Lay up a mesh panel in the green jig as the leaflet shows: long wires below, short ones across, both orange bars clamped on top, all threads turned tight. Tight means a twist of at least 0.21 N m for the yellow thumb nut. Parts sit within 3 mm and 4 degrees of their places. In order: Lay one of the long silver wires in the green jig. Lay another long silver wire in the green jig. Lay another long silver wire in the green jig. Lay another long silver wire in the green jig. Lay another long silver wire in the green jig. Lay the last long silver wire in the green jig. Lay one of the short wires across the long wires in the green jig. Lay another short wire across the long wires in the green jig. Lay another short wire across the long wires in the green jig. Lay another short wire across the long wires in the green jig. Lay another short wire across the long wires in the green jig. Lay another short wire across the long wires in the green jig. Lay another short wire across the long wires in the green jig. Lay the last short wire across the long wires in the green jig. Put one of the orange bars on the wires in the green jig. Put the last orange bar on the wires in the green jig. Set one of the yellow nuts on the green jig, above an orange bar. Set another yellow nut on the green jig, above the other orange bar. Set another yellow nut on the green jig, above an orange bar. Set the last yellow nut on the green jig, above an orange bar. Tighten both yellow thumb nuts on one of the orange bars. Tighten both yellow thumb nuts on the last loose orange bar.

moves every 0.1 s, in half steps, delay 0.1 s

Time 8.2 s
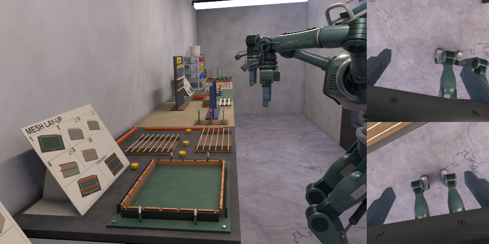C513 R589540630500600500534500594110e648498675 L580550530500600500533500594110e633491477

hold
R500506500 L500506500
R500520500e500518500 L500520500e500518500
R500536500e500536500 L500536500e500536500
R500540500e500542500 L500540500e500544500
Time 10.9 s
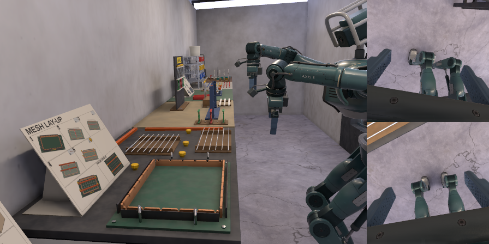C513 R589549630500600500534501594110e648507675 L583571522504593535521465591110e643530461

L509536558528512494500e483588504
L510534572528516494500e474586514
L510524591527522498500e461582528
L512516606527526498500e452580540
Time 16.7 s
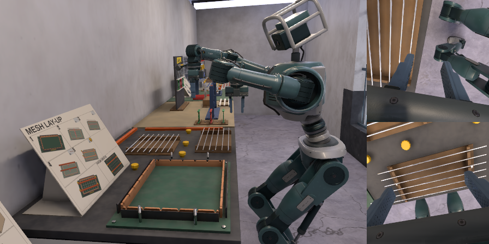C513 R509549613500600500517500598110e557507667 L560573611500600500598500483044e532516540

B515503505
hold
hold
R502498500
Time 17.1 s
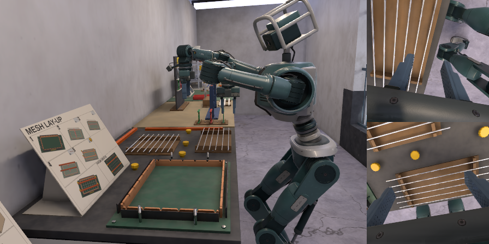C513 R503549612500600500516500599110e553507666 L554573610500600500599500484044e529516539

hold
hold
hold
L500520500500500500474
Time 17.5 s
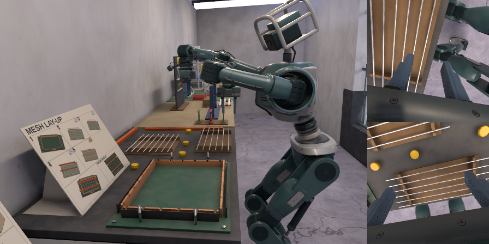C513 R503549612500600500516500599110e553507667 L555573610500600500599500484044e529516539

L499544498
L497568497
L497584497
L497590497
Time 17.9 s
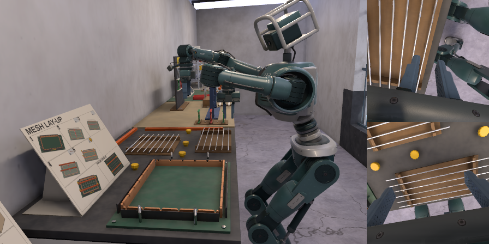C513 R503549612500600500516500599110e553507667 L554584610500600500599500484018e527524540

L497588497
L499570498e496532501
L500552500e499522506
L500542500e499516504
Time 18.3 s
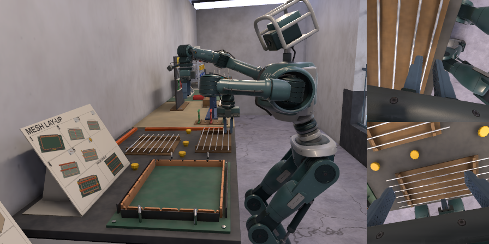C513 R503549612500600500516500599110e553507667 L554600609500600500599500484018e526530540

L500534500e499520504
L500518500e500512502
hold
hold
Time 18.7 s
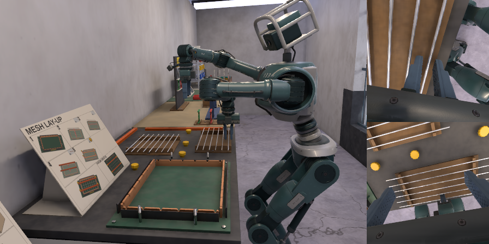C513 R503549612500600500516500599110e553507667 L554607609500600500599500484018e526534541

hold
L500500500
hold
L500500500500498500482
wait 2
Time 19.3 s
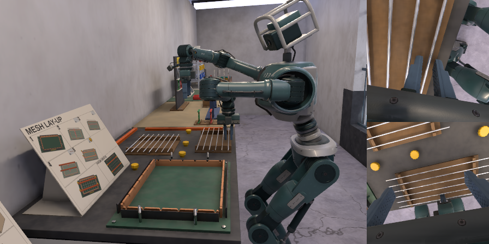C513 R503549612500600500516500599110e553507667 L554607609500600500599500484014e526534541

hold
hold
hold
L500478500
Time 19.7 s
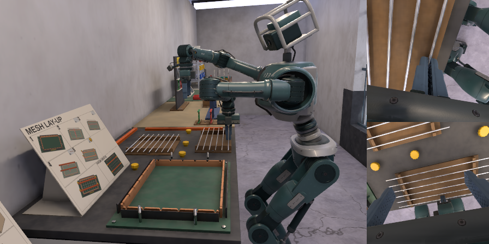C513 R503549612500600500516500599110e553507667 L554607609500600500599500485003e526534541

L499454498
L495434478
L492428457
L486450429
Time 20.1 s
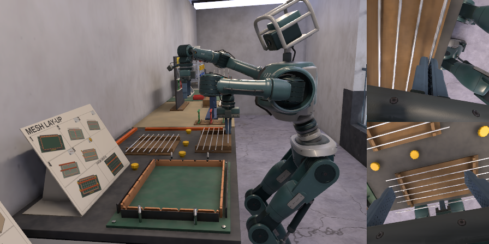C513 R503549612500600499516501599110e553507667 L553596606500600500599500485003e526530538

L480478409e507480401
L477492398
L477496396
L479498396
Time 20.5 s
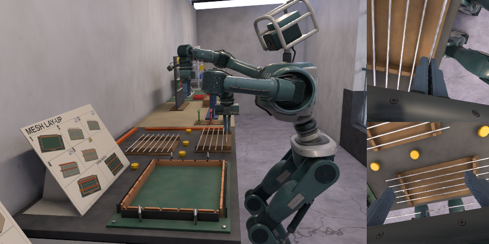C513 R503549612500600500516501599110e553507667 L548591584500600500599500485003e529525511

L479496396
L477496396
L477496398e565508390
L479496398e576504397
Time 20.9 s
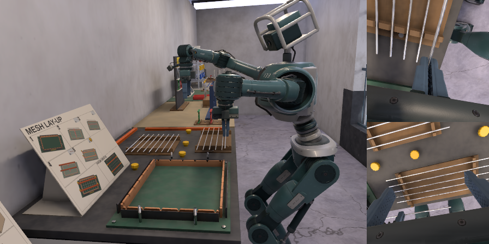C513 R503549612500600499516501599110e553507667 L543590561500600500599500485003e541527486

L479496398
L477496396
L477496398
L477496398
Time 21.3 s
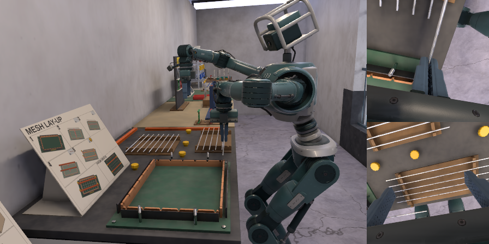C513 R503549612500600500516501599110e553507667 L539589542500600500599500485003e556529471

L477496398
L479496398500500500500
L477494398
L477494398
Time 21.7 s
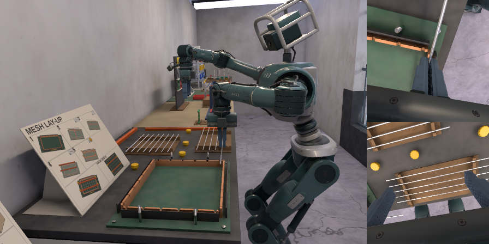C513 R503549612500600500516501599110e553507667 L534588517500600501599500485003e581536457

L477496398
L477496396
L477496398
L476496400
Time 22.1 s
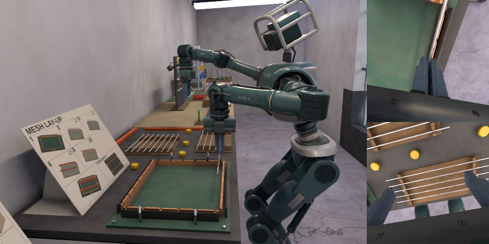C513 R503549612500600500516501599110e553507667 L529587494501600501599500485003e593538455

L477496404
L483496422e516508500
L488496448e510510502
L494498474
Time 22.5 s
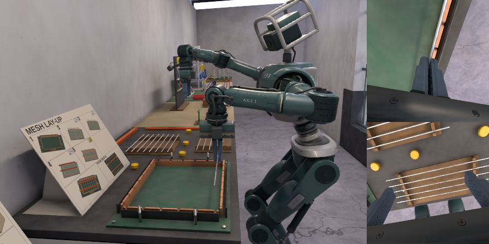C513 R503549612500600500516500599110e553507666 L526587478501600501599500485003e597540454

hold
hold
hold
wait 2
L498516500
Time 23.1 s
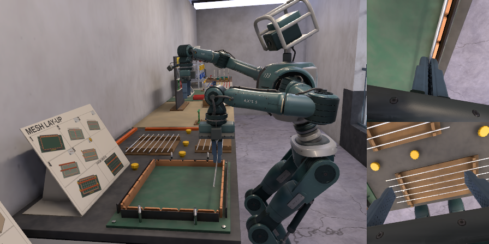C513 R503549612500600500516500599110e553507666 L525587477500600500599500485003e597540454

L498536500
L498556500
L500566500
L500558500
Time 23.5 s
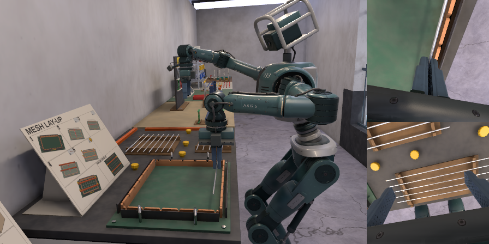C513 R503549612500600500516500599110e553507667 L525596476501600500599499485003e597540454

L500542500
L500530500
L500520500
L502516500
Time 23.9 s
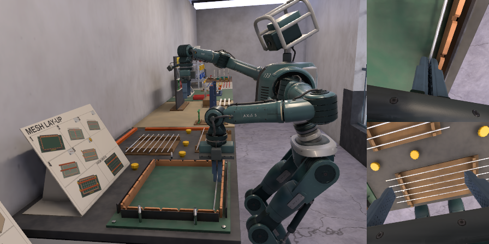C513 R503549612500600500516500599110e553507667 L525605476500600500599499485003e596540454

L502514500
hold
L498506500500500500510
L496502501
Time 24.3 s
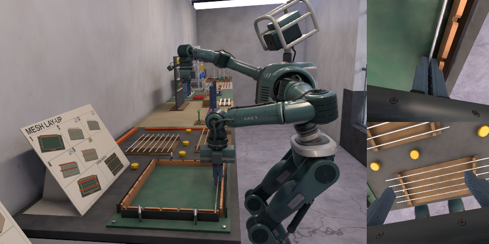C513 R503549612500600500516500599110e553507667 L526607476501600500599499485003e596540454

L496502499
hold
hold
hold
R514506518500502500500 L502480499
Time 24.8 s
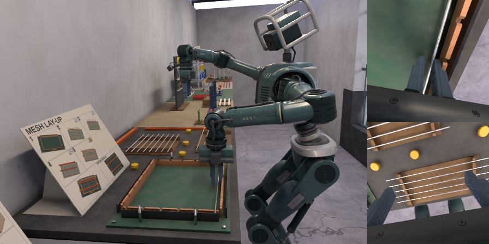C513 R503549612500600500516501599110e553507667 L525607477500600500599500485012e596540454

R530512538 L503454503500500500532
R545516560500504500500 L505426522
R556520575500506500500 L512420546
R563524583500506500500 L514442571
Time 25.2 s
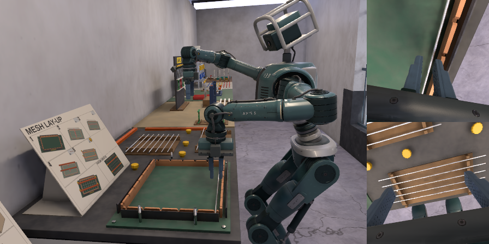C513 R510552621499600500519500598110e559509681 L525596480500600500599500485029e596539454

R562526584500506498500 L515470592
R560526584500508498500e561514580 L517482603
R561526582500508498500e567516575 L517484603
R563524583500506498500e573520573 L517484605
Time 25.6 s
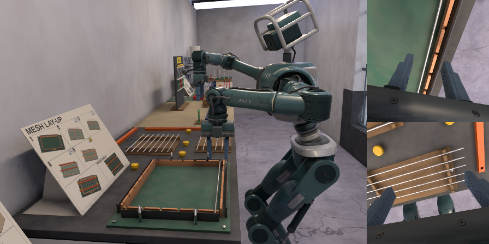C513 R524558639499600500524500597110e572513700 L529589500500600500599500485044e588537455

R563526583500506498500 L517486603
R562526584500506498500 L518484605e429476524
R562526584500506500500 L518484605e421468531
R562524584500506500500 L517484603
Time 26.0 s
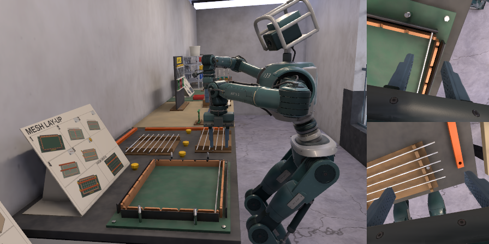C513 R537563657500600500528500596110e590519714 L532586522500600500599500485044e572532461

R563524583500506498500 L519486603
R559524580502508499500 L517484603
R558524577 L517484605
R547520562500504498500 L517484603e419464582
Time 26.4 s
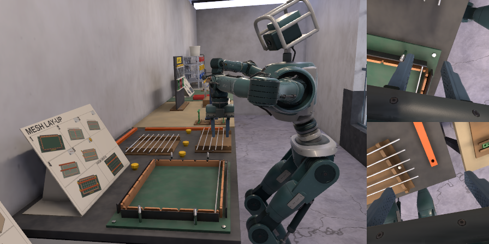C513 R550569675499600500533500594110e611528721 L536582545500600500599500485044e553526474

R533514543500504498500 L517484603
R515506522 L517484603
L515484602
L517484605
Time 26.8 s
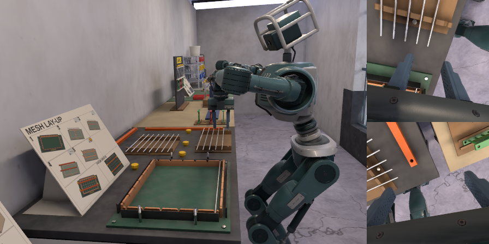C513 R556571683500600500535500594110e618532722 L540579567500600500599500485044e537519495

R500500500 L517484605e460474608
L517484605e470474608
L517484603e479480606
L515486600e488484604
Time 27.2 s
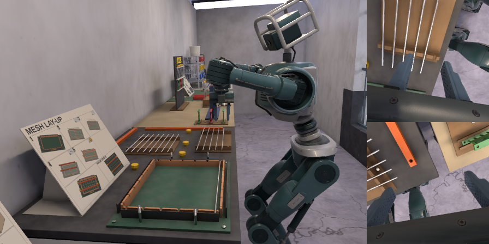C513 R556571683500600500535500594110e618532722 L543575590500600500599500485044e530514518

L514486596
L513488577
L510490554
L504494528
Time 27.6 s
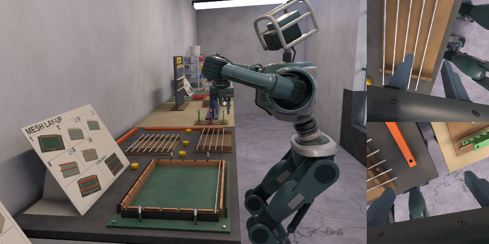C513 R556571683500600500535500594110e618531722 L547572608500600500599500485044e530512536

hold
hold
hold
L500522500500500500474
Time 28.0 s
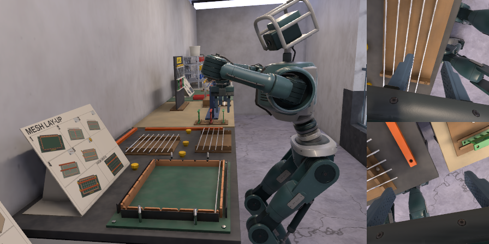C513 R556571683500600500535500594110e618531722 L547572610500600500599500485044e530512537

L500546500
L498570500
L498586500e491536510
L500592500
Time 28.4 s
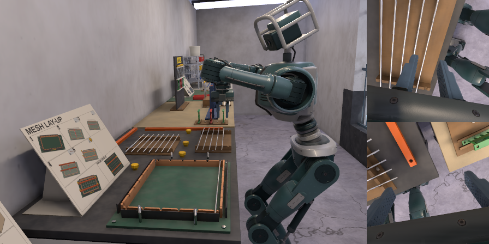C513 R556571683500600500535500594110e618531722 L547583610500600500599500485022e528519538

L500590500
L500574500
L500556500
L500544500
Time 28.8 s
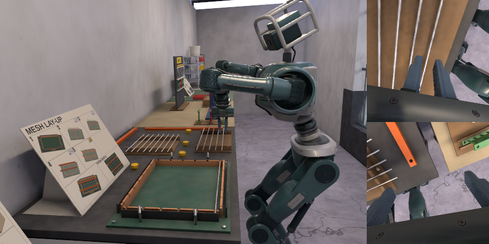C513 R556571683500600500535500594110e618531722 L547601610500600500599500485018e527527540

L500534500
L500520500
hold
hold
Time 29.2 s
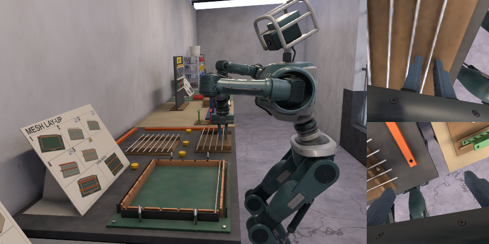C513 R556571683500600500535500594110e618531722 L547607610500600500599500485018e526530541

L500500500
L500500500500500500482
hold
hold
hold
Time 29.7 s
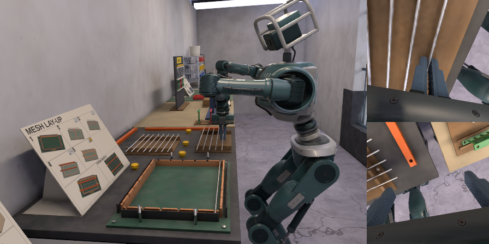C513 R556571683500600500535500594110e618531722 L547607610500600500599500485003e526530541

hold
hold
L500478500
L499454496e504466493
L495434478e504454472
